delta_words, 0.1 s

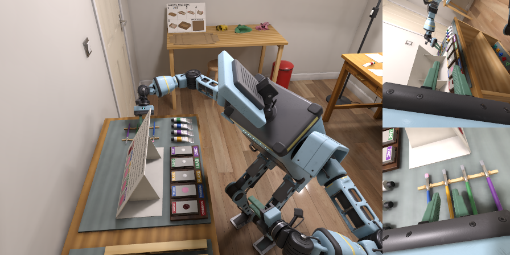R -277 914 1143, 5 71 -70, -100 0 -7, 26. L 210 780 538, -42 21 88, 22 97 -12, 28. Base. Camera 972, -1 63 78, 100 1 0

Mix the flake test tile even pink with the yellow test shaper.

R left 1 down 19 near 8 tipaway 0 L right 0
